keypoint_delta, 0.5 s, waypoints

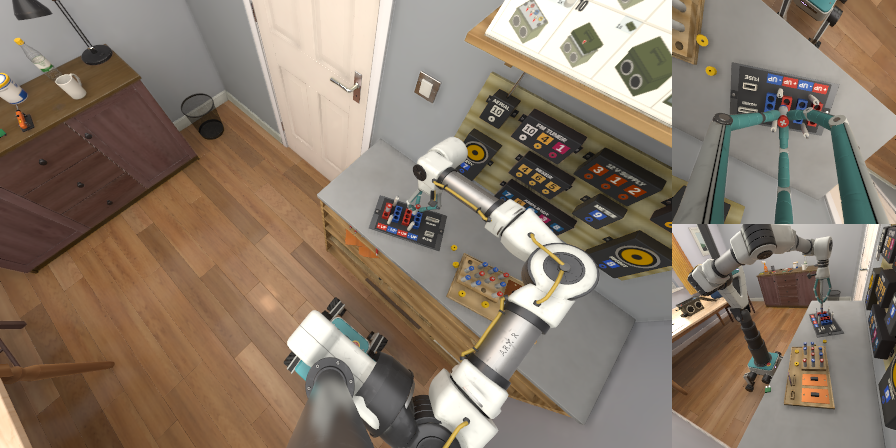R 295 872 449, -1 100 -2, -78 1 63, 12, tips 0 -13 198, 9 5 199, -11 6 199. Base. Camera 1045, 0 92 40, 100 0 0

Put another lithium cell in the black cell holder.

R426538578488500506511500496t500511496i485491493m516490493 B500500500
